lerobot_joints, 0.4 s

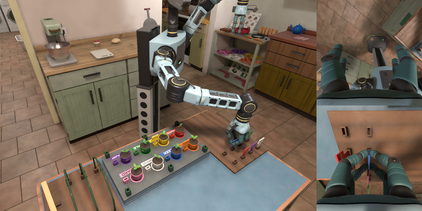R joints 80 60 -86 78 -94 84 52, 526 -400 72, 0 -1 -100, -82 58 0, 1, tips 19 -9 131, 19 8 131, -19 8 131, -19 -10 131. L joints 158 30 -127 81 -37 106 -51, 415 186 464, 0 0 -100, 0 -100 0, 112, tips 19 66 131, 19 -66 131, -19 -66 131, -19 66 131. Torso joints 688. Base. Camera 422 -1180 753, -30 77 -57, 93 37 1
{"right_j1.pos": 79.7, "right_j2.pos": 60.4, "right_j3.pos": -86.3, "right_j4.pos": 77.5, "right_j5.pos": -94.2, "right_j6.pos": 84.0, "right_j7.pos": 52.4, "right_grip.pos": 1, "right_thumb_x.pos": 18.7, "right_thumb_y.pos": -8.7, "right_thumb_z.pos": 131.4, "right_index_x.pos": 18.6, "right_index_y.pos": 8.3, "right_index_z.pos": 131.4, "right_middle_x.pos": -18.6, "right_middle_y.pos": 7.6, "right_middle_z.pos": 131.4, "right_ring_x.pos": -18.6, "right_ring_y.pos": -9.8, "right_ring_z.pos": 131.1, "left_j1.pos": 158.2, "left_j2.pos": 29.9, "left_j3.pos": -127.0, "left_j4.pos": 80.8, "left_j5.pos": -36.7, "left_j6.pos": 105.8, "left_j7.pos": -51.2, "left_grip.pos": 100, "left_thumb_x.pos": 18.6, "left_thumb_y.pos": 66.1, "left_thumb_z.pos": 131.0, "left_index_x.pos": 18.6, "left_index_y.pos": -66.1, "left_index_z.pos": 131.0, "left_middle_x.pos": -18.6, "left_middle_y.pos": -66.1, "left_middle_z.pos": 131.0, "left_ring_x.pos": -18.6, "left_ring_y.pos": 66.1, "left_ring_z.pos": 131.0, "t1.pos": 688.0, "forward.pos": 0.0, "left.pos": 0.0, "turn_left.pos": 0.0}

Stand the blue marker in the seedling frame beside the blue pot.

{"right_j1.pos": 83.3, "right_j2.pos": 64.9, "right_j3.pos": -84.3, "right_j4.pos": 82.2, "right_j5.pos": -93.1, "right_j6.pos": 89.5, "right_j7.pos": 52.3, "right_grip.pos": 0, "right_thumb_x.pos": 18.7, "right_thumb_y.pos": 2.3, "right_thumb_z.pos": 125.4, "right_index_x.pos": 18.6, "right_index_y.pos": -8.7, "right_index_z.pos": 122.3, "right_middle_x.pos": -18.6, "right_middle_y.pos": -7.6, "right_middle_z.pos": 123.3, "right_ring_x.pos": -18.6, "right_ring_y.pos": 5.2, "right_ring_z.pos": 123.1, "left_j1.pos": 158.3, "left_j2.pos": 30.0, "left_j3.pos": -127.0, "left_j4.pos": 80.9, "left_j5.pos": -36.7, "left_j6.pos": 105.8, "left_j7.pos": -51.1, "left_grip.pos": 100, "left_thumb_x.pos": 18.6, "left_thumb_y.pos": 66.1, "left_thumb_z.pos": 131.0, "left_index_x.pos": 18.6, "left_index_y.pos": -66.1, "left_index_z.pos": 131.0, "left_middle_x.pos": -18.6, "left_middle_y.pos": -66.1, "left_middle_z.pos": 131.0, "left_ring_x.pos": -18.6, "left_ring_y.pos": 66.1, "left_ring_z.pos": 131.0, "t1.pos": 688.0, "forward.pos": 0.1, "left.pos": 0.0, "turn_left.pos": 0.0}
